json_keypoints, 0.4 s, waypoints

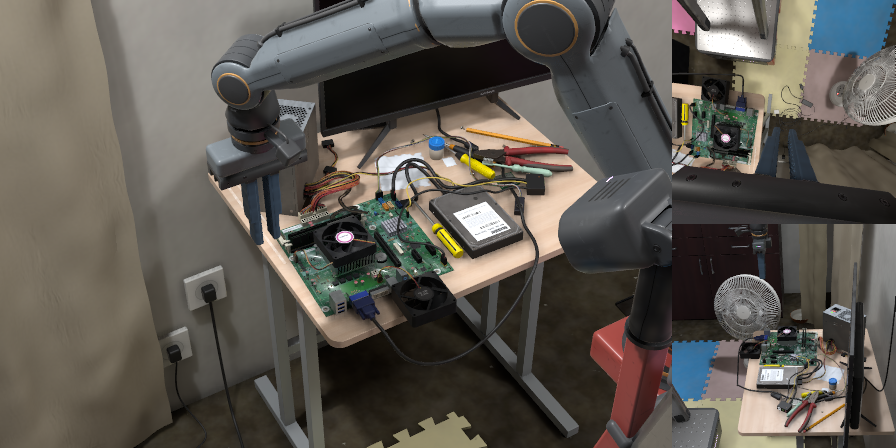R 552 374 236, 0 0 -100, 2 100 0, 15. Camera -564 814 1312, 67 -33 -67, -48 -88 -4
{"arm": {"points": [552.5, 373.3, 356.2, 551.9, 356.1, 236.2, 552.6, 391.2, 236.3]}}

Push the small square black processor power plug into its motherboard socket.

{"arm": {"points": [622.1, 310.8, 333.1, 622.1, 294.3, 213.0, 623.2, 328.9, 213.2]}}
